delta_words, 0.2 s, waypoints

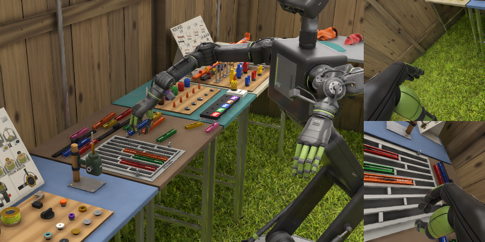R -148 889 2015, -2 100 3, -89 0 -46, 20, tips 15 29 124, 24 65 125, 7 64 125, -10 40 66, -21 40 59. L 358 695 1353, 0 100 0, 55 0 84, 96, tips 15 12 123, 21 -106 124, 4 -106 125, -13 -107 122, -28 -104 102. Base. Camera 1753, 1 39 92, 100 -1 0

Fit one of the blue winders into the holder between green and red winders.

R left 8 away 43 cw 10 tipright 1 close 1t499499500i500500500m500500500r500500500l500499501 L right 0 B500500500
